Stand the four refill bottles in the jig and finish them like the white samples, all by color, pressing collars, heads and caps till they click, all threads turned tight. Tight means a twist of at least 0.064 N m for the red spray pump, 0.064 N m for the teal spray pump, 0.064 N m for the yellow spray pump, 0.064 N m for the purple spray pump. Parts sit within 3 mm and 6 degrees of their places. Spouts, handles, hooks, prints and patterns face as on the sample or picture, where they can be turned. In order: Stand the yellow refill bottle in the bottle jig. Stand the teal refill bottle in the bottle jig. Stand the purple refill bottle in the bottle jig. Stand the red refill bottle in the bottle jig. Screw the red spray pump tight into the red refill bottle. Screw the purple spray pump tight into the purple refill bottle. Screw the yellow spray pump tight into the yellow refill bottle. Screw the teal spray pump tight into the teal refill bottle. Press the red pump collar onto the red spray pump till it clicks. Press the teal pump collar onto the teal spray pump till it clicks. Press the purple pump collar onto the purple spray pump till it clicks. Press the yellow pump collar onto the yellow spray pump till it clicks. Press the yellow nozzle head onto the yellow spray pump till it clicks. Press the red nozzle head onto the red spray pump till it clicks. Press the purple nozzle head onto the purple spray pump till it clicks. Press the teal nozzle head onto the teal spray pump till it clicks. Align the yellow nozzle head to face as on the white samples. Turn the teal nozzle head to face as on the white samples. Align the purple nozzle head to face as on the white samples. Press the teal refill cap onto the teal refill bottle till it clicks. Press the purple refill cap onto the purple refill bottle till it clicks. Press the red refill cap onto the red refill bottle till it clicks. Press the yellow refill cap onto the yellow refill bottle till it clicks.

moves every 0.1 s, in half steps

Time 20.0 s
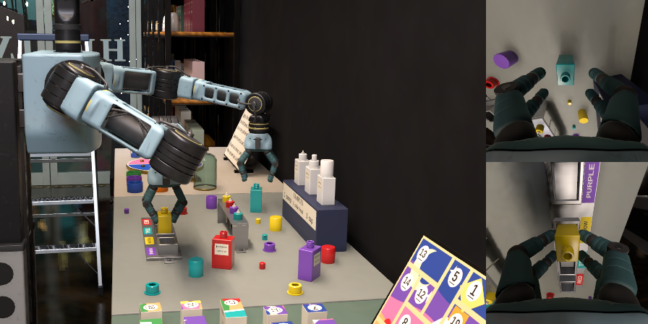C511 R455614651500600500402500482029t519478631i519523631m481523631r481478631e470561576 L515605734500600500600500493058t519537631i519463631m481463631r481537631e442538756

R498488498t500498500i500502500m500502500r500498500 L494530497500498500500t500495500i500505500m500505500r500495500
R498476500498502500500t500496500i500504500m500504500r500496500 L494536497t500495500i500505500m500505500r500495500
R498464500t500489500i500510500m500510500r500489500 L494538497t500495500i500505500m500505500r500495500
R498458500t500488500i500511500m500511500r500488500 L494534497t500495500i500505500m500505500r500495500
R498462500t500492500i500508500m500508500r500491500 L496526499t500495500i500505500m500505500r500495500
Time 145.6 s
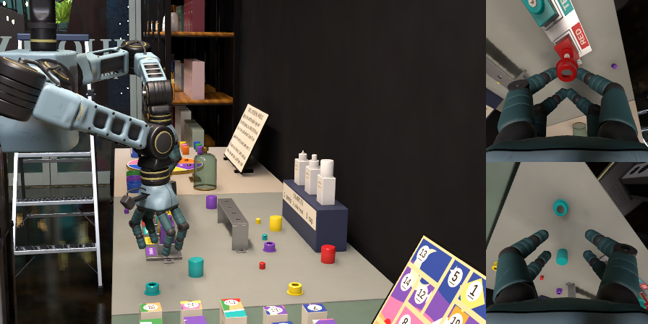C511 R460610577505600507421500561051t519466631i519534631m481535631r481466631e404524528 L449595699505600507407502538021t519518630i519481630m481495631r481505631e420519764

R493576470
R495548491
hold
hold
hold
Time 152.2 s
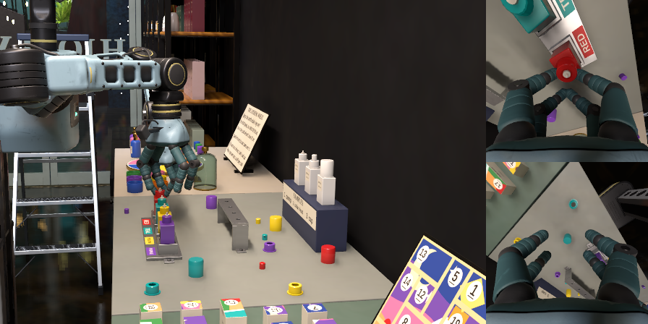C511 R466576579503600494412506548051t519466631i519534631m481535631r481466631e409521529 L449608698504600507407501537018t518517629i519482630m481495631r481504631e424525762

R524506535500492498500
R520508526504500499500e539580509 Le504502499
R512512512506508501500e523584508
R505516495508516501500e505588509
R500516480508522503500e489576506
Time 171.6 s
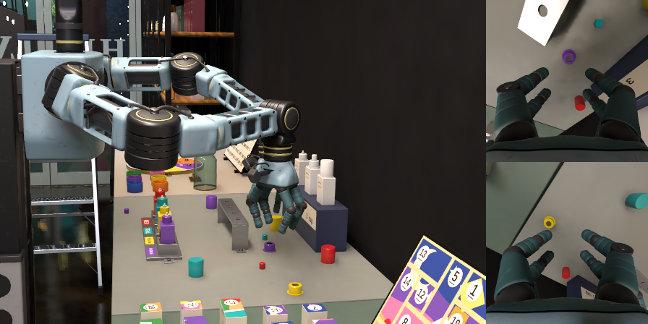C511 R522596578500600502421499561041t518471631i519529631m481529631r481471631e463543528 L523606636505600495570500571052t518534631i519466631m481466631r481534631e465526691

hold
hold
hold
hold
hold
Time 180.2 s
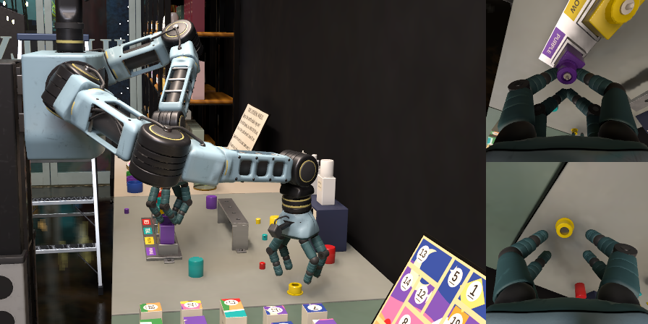C511 R533620576505600506420500561053t518465631i519534631m481534631r481466631e466552531 L462608627504600494570502571019t519517629i519482630m481495630r481504631e462506691

L500520500
hold
L500500502500500500500
L498500502498500500500
hold
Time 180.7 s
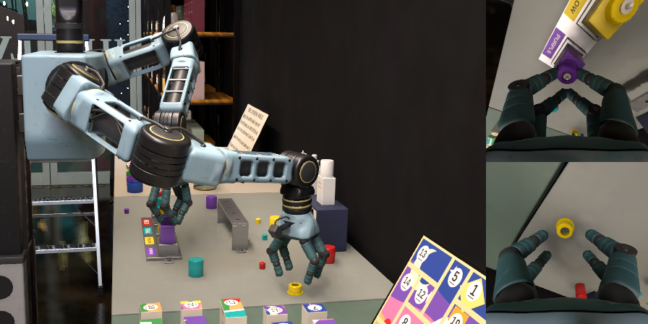C511 R533621576505600507420500561053t518465631i519534631m481534631r481466631e466553531 L462608627503600494570502571019t519518629i519483630m481495630r481504631e462506691

L498502502
hold
hold
L498500502500500500500
hold
hold
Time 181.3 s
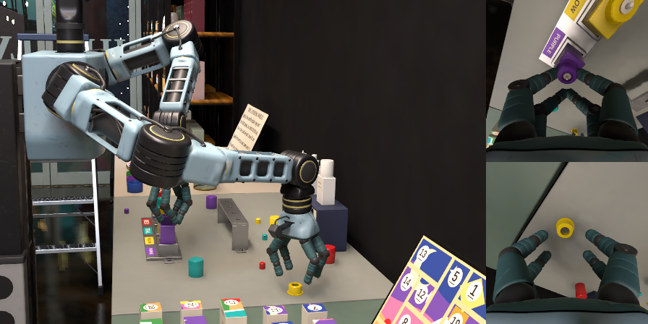C511 R533621576505600506420500561053t518465631i519534631m481534631r481466631e466552531 L462608627503600494570503571019t519518629i519483630m481495630r481504631e462506691

L498500502
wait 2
Lm500543455r500457455
Li500546463r500457454
Lm500541455r500459454
R500502502t500505500i500495500m500495500r500505500 Lt500481492i500530484m500527479r500473479
R501510504 L496502501498502498500t500498500i500503499m500500499r500500499
R503518505t500505500i500495500m500495500r500505500 Lt500502500i500498500m500494501r500506501
R503524505t500505500i500495500m500495500r500505500 Lt500504500i500497500m500492501r500508501
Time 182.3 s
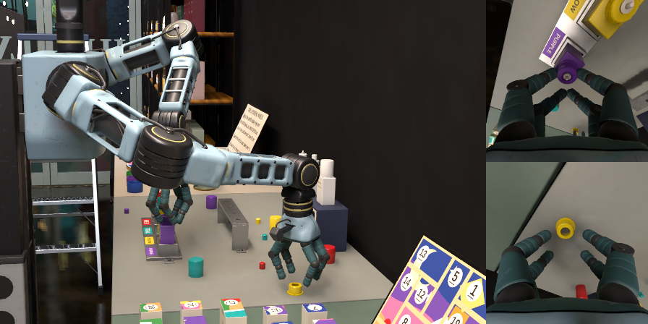C511 R533623576505600507420500561043t518470631i519530631m481530631r481470631e467553532 L462608627504600493571502571024t519520629i519480630m481492630r481508631e462506692

R504524503t500505500i500495500m500495500r500505500 L498502502500498498500t500509500i500491500m500483500r500517500
R502520502t500505500i500495500m500495500r500505500 L498498502t500518501i500483500m500474500r500526500
R500514502t500505500i500495500m500495500r500505500 L498488502t500513502i500488501m500479500
R498508502t500505500i500495500m500495500r500505500 L498476502502500502500t500504501i500495501r500513500
R498504502t500505500i500495500m500495500r500505500 L498468502504500503500t500497501m500495500
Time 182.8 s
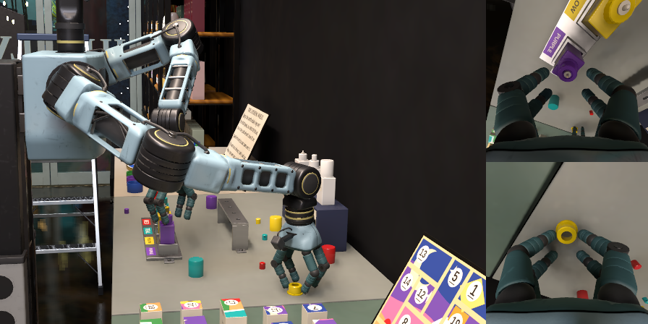C511 R534627576505600506420500561028t518478631i519523631m481522631r481477631e467555534 L462606627504600494570502571051t519535631i519467631m481467631r481533631e461505692

Rt500505500i500495500m500495500r500505500 L500464502506500503500m500499500r500501500
Rt500505500i500495500m500495500r500505500 L498468500506500503500
Rt500499500i500501500m500495500r500505500 L498482502506500503500r500499500
Rt500499500i500501500m500495500r500505500 Lm500501500
Rm500495500r500505500 L498500502506500503500
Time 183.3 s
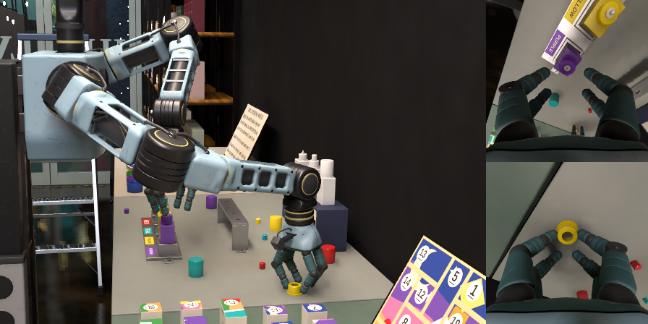C511 R534627576505600506420500561026t518480631i519522631m481515631r481485631e467555534 L462601627502600497570501571048t519532631i519468631m481467631r481533631e461503692

Ri500499500m500495500r500505500 Lr500499500
Rm500495500r500505500 Lm500501500
Rm500495500r500505500
Rm500495500r500505500
Rm500495500r500505500
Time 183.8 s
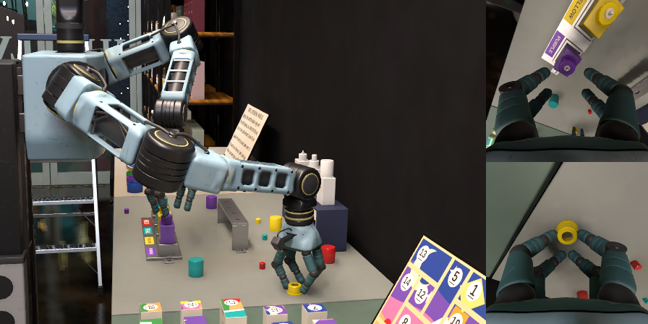C511 R534627576505600506420500561026t518480631i519522631m481509631r481491631e467555534 L462601627501600499570500571048t519532631i519468631m481468631r481532631e461504692

Rm500495500r500505500
Rt500506498i500491497m500493496r500507496
Rt500511496i500482494m500486492r500514492
Rt500516494i500476490m500480487r500520487
Rm500481489
R490490508r500519489 L503492507t500498500i500503500m500502500r500498500
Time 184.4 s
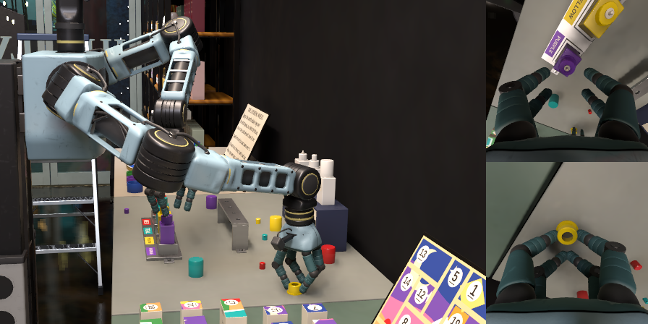C511 R534627576505600507420500561021t518482630i519519631m481505630r481495630e467555534 L462601627501600499570500571048t519532631i519468631m481468631r481532631e461504692

R478474521 L513476521498500498500t500493498i500510498m500510498r500490498
R460460542 L529466542497500495500t500498500i500503500m500503500r500497500
R440454565502498502500 L551472568t500492499i500511498m500511498r500488498
R425456582 L566488587497500495500t500498500i500503500m500503500r500497500
R417460589 L574502596497498495500t500500501i500498501m500499501r500501501
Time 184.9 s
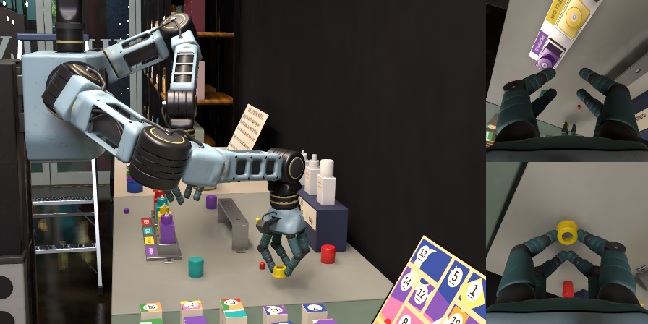C511 R525620586505600507420500560021t518482630i519519631m481505630r481495630e466553531 L470596637503600497570500571031t519525630i519477630m481477630r481523630e459501704

R415462593502498502500 L576510597497498495500t500503501i500495501
R413464592 L576514597497498495500
R411464592502498502500 L574518596497500495500r500502500
R410466594502498502500 L574518596
R410466594 L574518596
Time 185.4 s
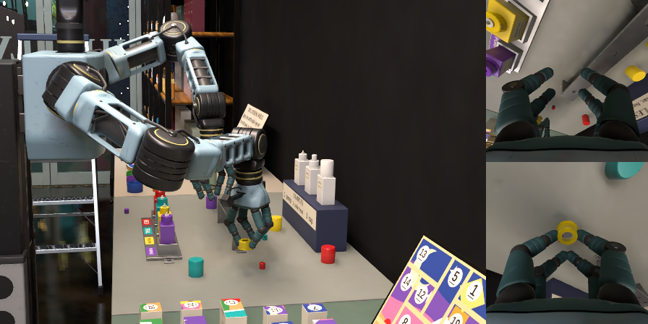C511 R506612606504600508419499559021t518482630i519519631m481505630r481495630e468555534 L487600658505600494570501572039t519527631i519473631m481473631r481527631e455506721

R412466594500498502500 L576518597
R412464594500496502500 L576520597502498498500
R413464592e535512567 L577520595
R413466592e533510575 L575524592e493550527
R413466590 L573530592
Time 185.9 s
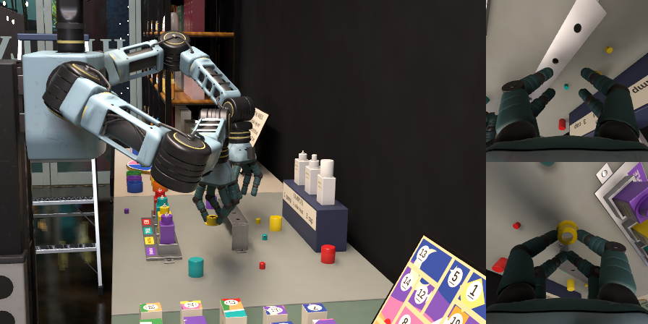C511 R487604626504600507418499558021t518482630i519519631m481505630r481495630e475558547 L505604679505600494569500572039t519527631i519473631m481473631r481527631e452514730

R413466592502498500500 L570544587500498498500
R413466592 L563562578
R413466592 L548572559
R413468590500498502500e523484610 L530572536
R418474583e519476601 L515556517
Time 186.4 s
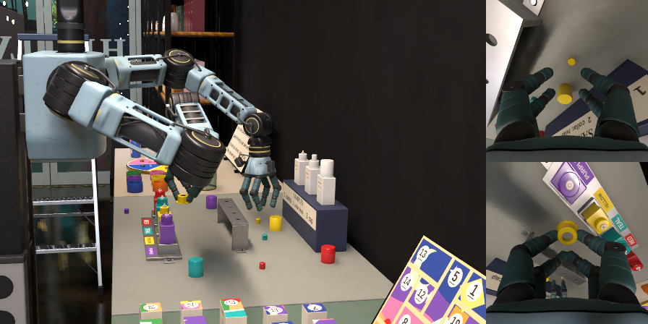C511 R468597647504600508418499557021t518482630i519519631m481505630r481495630e480560570 L518617696505600494569501573039t519527631i519473631m481473631r481527631e454526730

R431482569 L506532503
R449492548502498500500
R472496523
hold
hold
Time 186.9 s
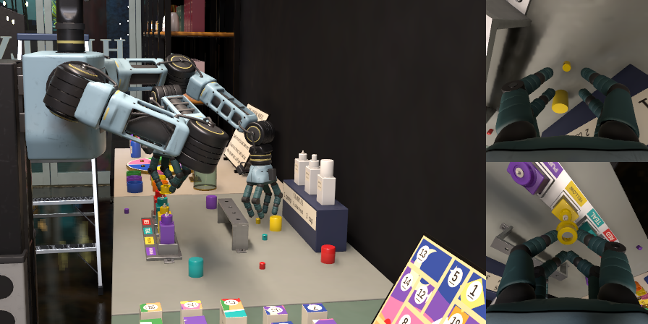C511 R458595658504600508417499556021t518482630i519519631m481505630r481495630e481557583 L518622697506600494569500573039t519527631i519473631m481473631r481527631e455529729

hold
hold
hold
hold
R499500496 L499498496
hold
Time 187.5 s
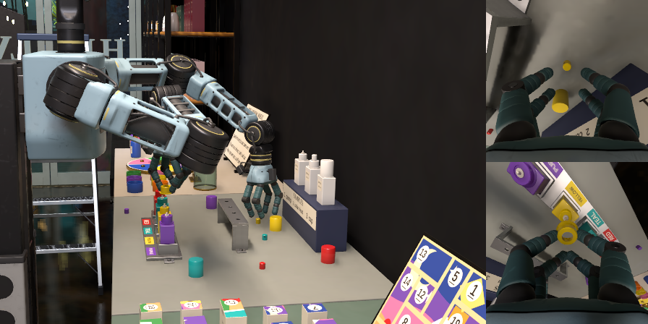C511 R458595657503600508417498556021t518482630i519519631m481505630r481495630e481557583 L519622696506600494569500573039t519527631i519473631m481473631r481527631e455529729

hold
hold
hold
R495512491t500516494i500473488m500478487r500522487
R491524484t500520492i500468484m500473482r500527482
R491536484t500520491i500468483m500473481r500528481
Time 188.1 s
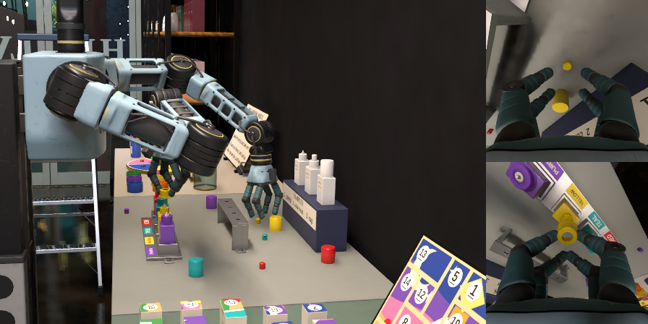C511 R458598656503600508417498556020t518482630i519519631m481505630r481495630e481558581 L519622696506600494569500573039t519527631i519473631m481473631r481527631e455529729

R494540489i500468483m500472481
R497542495
R498538500
R498530500
R498520498
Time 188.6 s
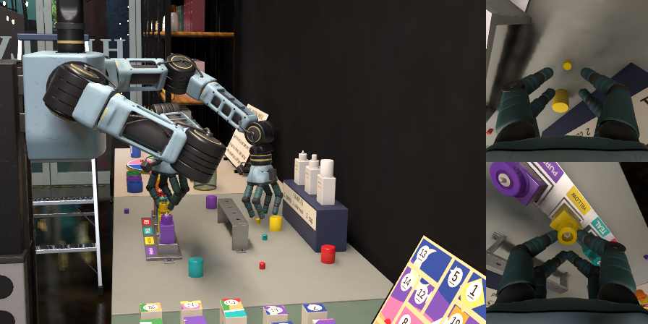C511 R457606655503600508417498556020t518483630i519519631m481505630r481495630e479561579 L519622696506600494569500573039t519527631i519473631m481473631r481527631e455529729

hold
hold
hold
hold
R498502500t500529484i500456469m500463467r500538467
R498506500t500533480i500452462m500459460r500541460
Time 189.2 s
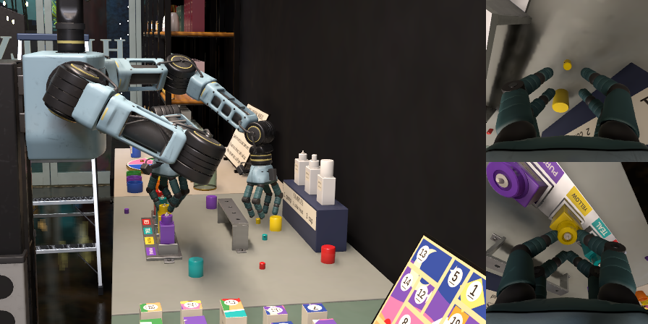C511 R458607655503600508417498556020t518483630i519519631m481505630r481495630e479562579 L519622696506600494569500573039t519527631i519473631m481473631r481527631e455529729

R498508500i500452461m500458459r500542459
R500510500
R500512500
R500516500
R502518502
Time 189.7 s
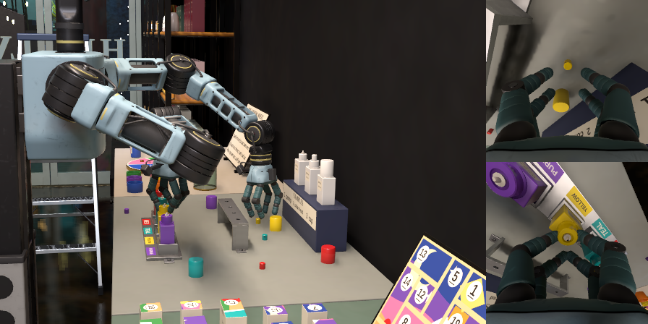C511 R458608655503600508417498556019t518483629i519519631m481504629r481495630e479562579 L519622696506600494569500573039t519527631i519473631m481473631r481527631e455529729

R502520502
R502522502
R500500500500500500500
hold
R500500500
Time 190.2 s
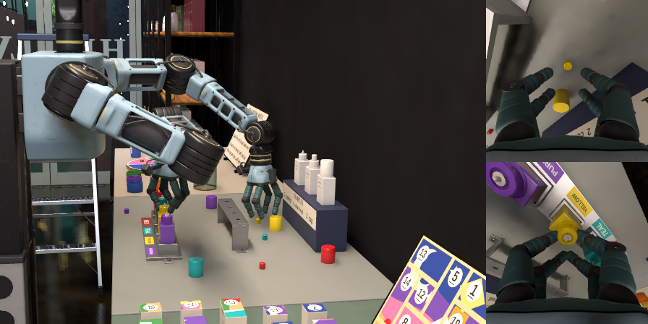C511 R458608655502600507417498556019t518483629i519518630m481504629r481495630e479562579 L519622696506600494569500573039t519527631i519473631m481473631r481527631e455529729

hold
hold
hold
R498502498502502498500t501528485i500458472m500464469r500536469 L498506500500492500500t500495500i500505500m500505500r500495500
Rt500511496i500482493m500484491r500516491 L500514502500486500500
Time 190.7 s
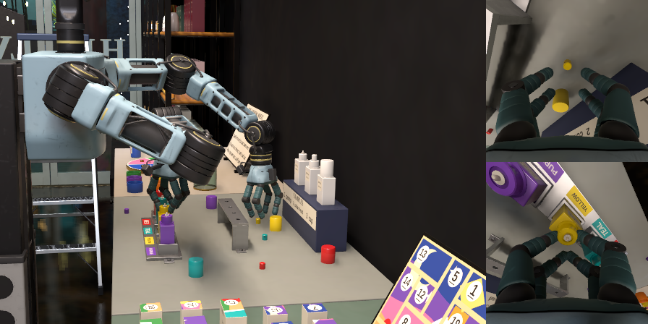C511 R458608655503600507417498556019t518483629i519518630m481504629r481495630e479562579 L519622696506600494568500573037t519526631i519473631m481474631r481527631e455529729

Rt500499500i500501500m500501500r500499500 L500520502500482500500t500495500i500505500m500505500r500495500
R498500498t500497500i500503500m500503500r500497500 L500522502500484500500t500495500i500505500m500505500r500495500
R498498498500498500500t500495500i500504500m500504500r500496500 L498520500t500495500i500505500m500505500r500495500
R498494498t500483501i500515500m500523501r500477501 L498514500t500495500i500505500m500505500r500495500
R498482498498500500500i500516500m500523501r500477501 L498508500t500495500i500505500m500505500r500495500
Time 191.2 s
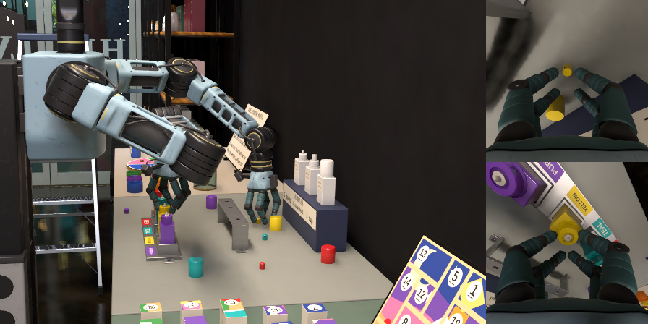C511 R458608655503600508417498556028t518478629i519523631m481509630r481491630e479562579 L519626697507600495561500580022t519519631i519480631m481481631r481520631e456532728

R496472499496500501500t500492501i500509500 L496506499t500495500i500505500m500505500r500495500
R496464499493500503500t500500501i500501500m500510500r500491500 Lt500495500i500505500m500505500r500495500
R498464500491500503500r500496500 Lt500495500i500505500m500505500r500495500
R498476500491500503500i500497500 Lt500499500i500501500m500505500r500495500
R500488500492500501500 Lm500505500r500495500
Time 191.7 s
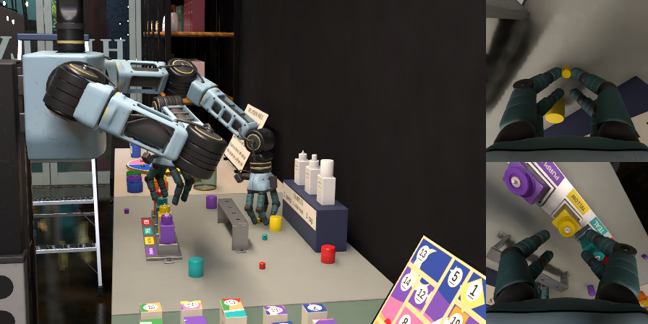C511 R458601655501600503417499556049t518468631i519533631m481531631r481469631e480559582 L519627697507600495560500580011t519513632i519485632m481488631r481512631e456532728

R500498500496500501500i500499500r500499500 L498500498i500500499m500505500r500495500
Lm500505500r500495500
Lm500505500r500495500
Lt500494498i500509497m500507497r500494497
Lt500489495i500517493m500514492r500487492
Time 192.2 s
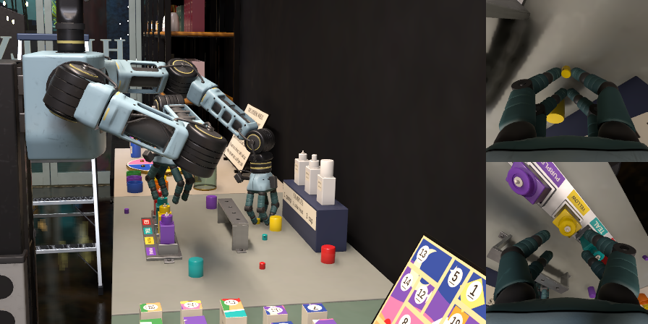C511 R458601655501600501417500556048t518468631i519532631m481532631r481469631e480559583 L519627697507600495561500580011t519512631i519485631m481494632r481507631e456532727

R499496496500496500500t500499500m500501500r500499500 Lt500485493i500522490m500519488r500481488
R506484491502478498500e510480490
R518472481503456496500e521454473 L498494498r500482490
R539476464505428497500e524446445 L496470497
R558488445504408499500 L493442495500496500500
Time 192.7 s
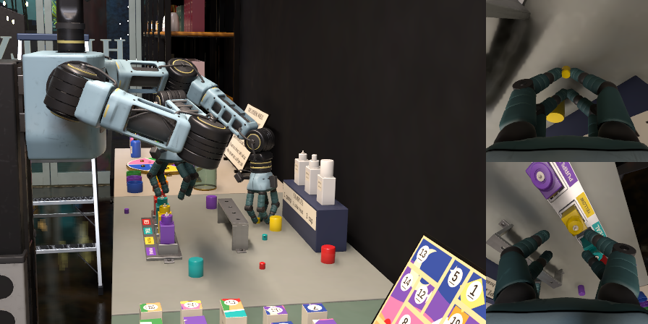C511 R461598653502600503407500536049t518467631i519532631m481532631r481468631e483553579 L519626697507600495560500580008t519511630i519486631m481495630r481506630e456531728

R571506433506396501500 L480414484500492500500
R574516428506392501500 L464400471498490502500
R572522423506390501500 L443404455498490502500
R572526423504388499500 L425418442498492502500
R575528422504388499500e479494423 L412440434500492502500
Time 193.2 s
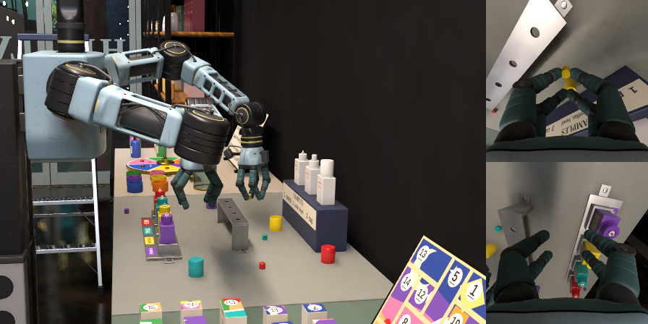C511 R477601637496600507410499456049t518467631i519532631m481532631r481468631e482548557 L510607690507600494555501583008t519511630i519487631m481495630r481506630e450518734

R577528420502388498500e479496435 L405456426499490504500
R579528419500390500500 L402470424499490504500e491460494
R582530417498390500500 L400476421498490502500e496462487
R582532417500388498500 L398478423500492502500
R581538419500388498500 L398478423500490502500
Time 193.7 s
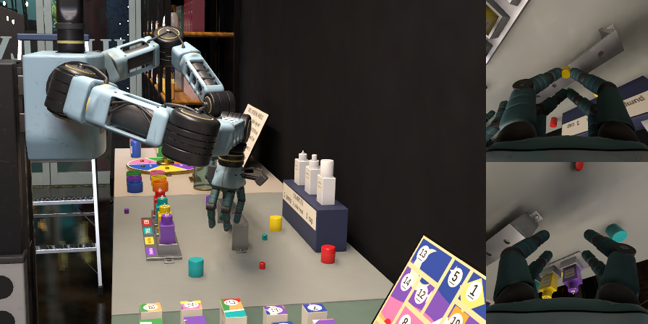C511 R495608619491600502474500403049t518467631i519532631m481532631r481468631e478546545 L490599673507600495549501587008t519511630i519487631m481495630r481506630e448508733

R579548422500390498500 L398480423500490502500
R573556430500394498500 L398480421498490502500
R556558447500410498500 L398482421498492502500
R535552465498430498500 L400484423500492502500e522472445
R515534484498458498500 L412492436500492502500e522478443
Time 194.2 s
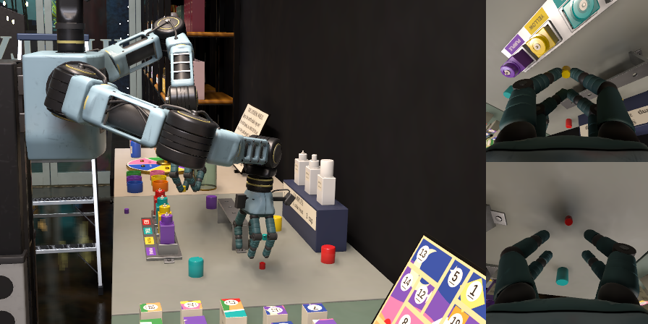C511 R510619605491600497546501411049t518467631i519532631m481532631r481468631e476547543 L468595656508600495542501591008t519511630i519487631m481495630r481506630e451502724

R503516496 L430500449e521488451
L457502470498496502500e513498472
R497500504 Le506500487
hold
hold
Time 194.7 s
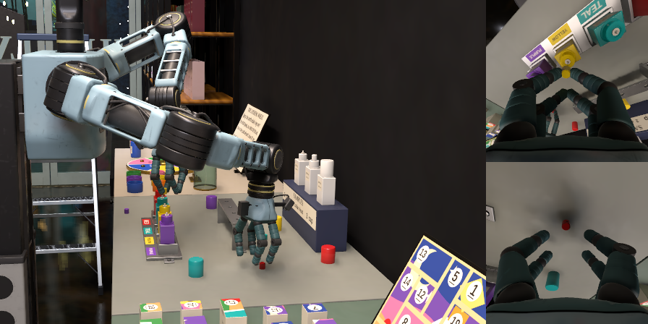C511 R511622605493600495553500415049t518467631i519532631m481532631r481468631e476548544 L459595650507600495539502592008t519511630i519487631m481495630r481506630e453500717

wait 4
R498498502
hold
hold
L498514502t500481490i500531482m500526482r500473482
L497528504500502500500t500476487i500537475m500533475r500467475
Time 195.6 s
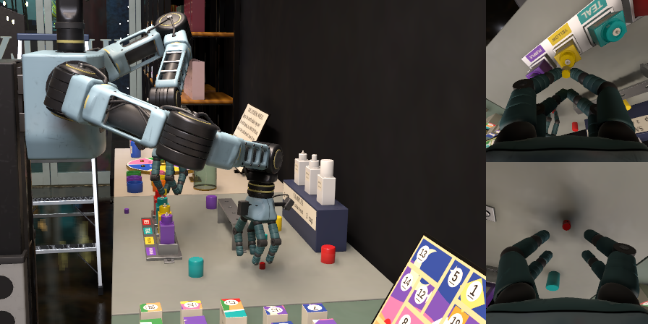C511 R511622605493600495553500415049t518467631i519532631m481532631r481468631e476548544 L459596650507600495540502592007t519510630i519487630m481496630r481505630e454500717

L497532504t500476486m500533474
R498498502 L497526504i500537474r500467474
L498520502
L498518502
L498516502
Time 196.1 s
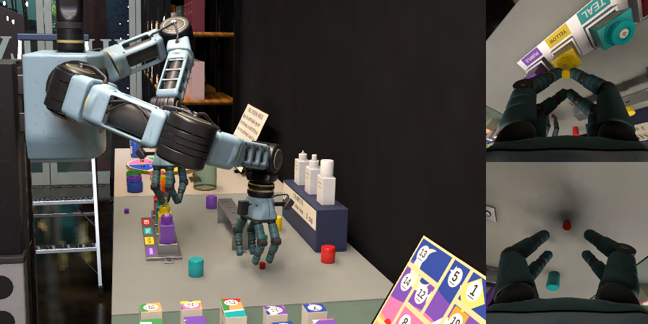C511 R511621605493600495553500415049t518467631i519532631m481532631r481468631e477548544 L459602650507600495540502591007t519510630i519487630m481496630r481505630e456503716

L498514502
L498516502
L498518502
L498520502
L498518502
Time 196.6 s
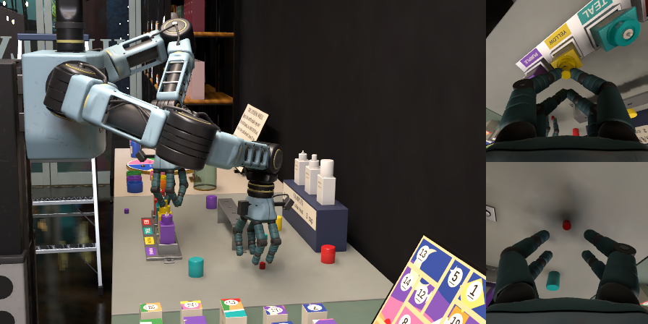C511 R511622605493600495553500415049t518467631i519532631m481532631r481468631e477548544 L459603650506600495540502591006t519510629i519488630m481496630r481505630e457504715

L498518502
L498516502i500536476r500467475
L498512502
L498506502
L498504502
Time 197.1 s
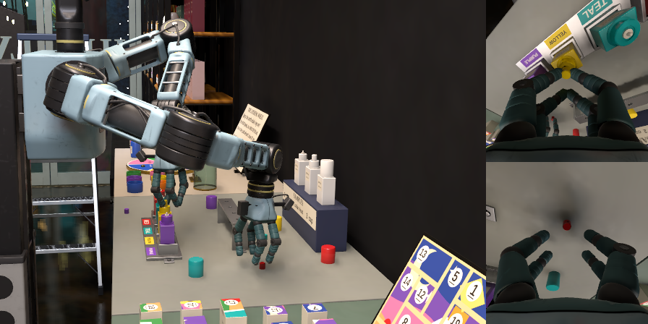C511 R511622605493600495553500415049t518467631i519532631m481532631r481468631e477548544 L459603650506600495540502591006t519510629i519488630m481496630r481505630e457505715

L498502502
hold
hold
L498500502500500500500
hold
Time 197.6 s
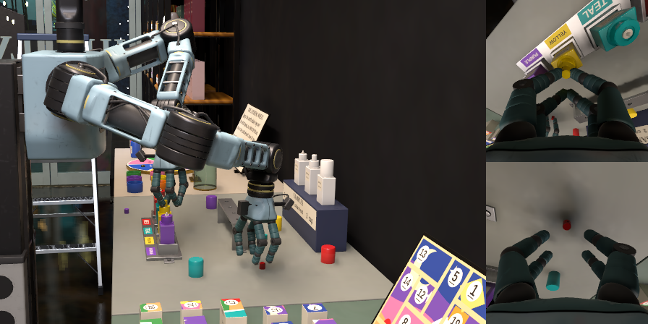C511 R511622605493600495553500415049t518467631i519532631m481532631r481468631e477548544 L459603650506600495540502591007t519510629i519488630m481496630r481505630e456504715

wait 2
L498500502
hold
Lm500532474r500468475
Lm500531474r500469475
Rt500501500i500499500m500499500r500501500 Lt500477487i500535477m500530476r500470476
R498502502t500505500i500495500m500495500r500505500 Lt500488495i500519492m500514491r500486491
R498504502 L498502502500502498500t500501500i500499500m500496500r500504500
R500508502t500505500i500495500m500495500r500505500 Lt500502500i500498500m500494500r500507500
R500512502t500505500i500495500m500495500r500505500 L498502502500500498500t500504500i500496500m500492501r500508501
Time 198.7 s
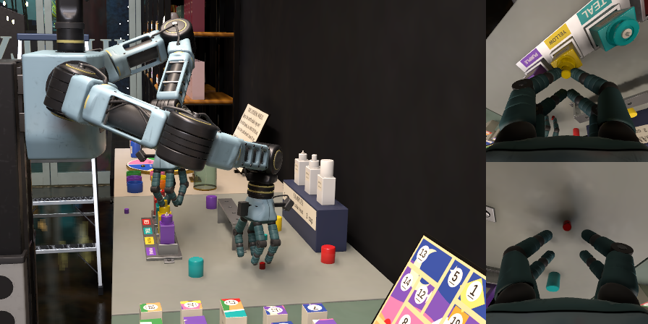C511 R511622605493600496553500415040t518472631i519528631m481528631r481472631e477548544 L459603650506600495541502591011t519512630i519485631m481493629r481508629e456504715

R502514502t500505500i500495500m500495500r500505500 L498500502t500512500i500489500m500482501r500517501
R502516502500500498500t500505500i500495500m500495500r500505500 L498496502t500515501i500486500m500483501r500516501
R500514502t500505500i500495500m500495500r500505500 L498490502t500509501i500491500r500512501
R498512502t500505500i500495500m500495500r500505500 L498484500502500502500i500498500
R498508502t500505500i500496500m500495500r500505500 L498480500503500505500
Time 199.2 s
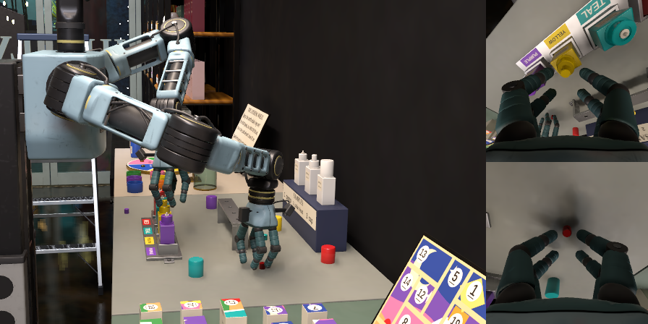C511 R511626605493600496553500415025t518480631i519521631m481521631r481479631e477550545 L459602650507600495541502591036t519525631i519473631m481474631r481525631e456504716

R498506502t500505500i500496500m500495500r500505500 L498476498505500507500
R498504500t500505500i500496500m500495500r500505500 L498482500
R498504500t501505500i500496500m500495500r500505500 L498490500503500505500m500501500r500499500
R498504500t501505500i500496500m500495500r500505500 L498498500503498505500
Rt500505500i500496500m500495500r500505500 L498500500505498507500
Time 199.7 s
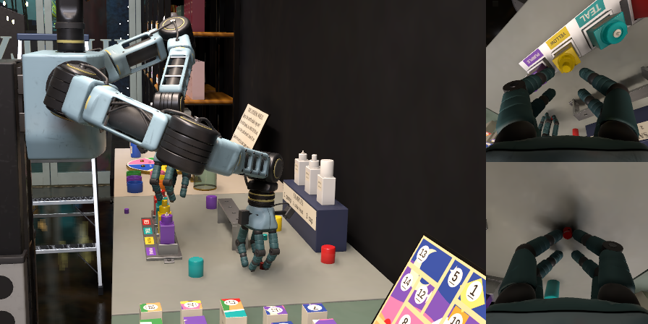C511 R511627605493600496553500415012t519487631i519515631m481514631r481486631e477550545 L459599650502600498540501592034t519525631i519475631m481474631r481526631e456503715

Rt500501500i500501500m500495500r500505500
Ri500501500m500495500r500505500
Rm500495500r500505500
Rm500495500r500505500
Rt500504498i500494498m500496498r500505498
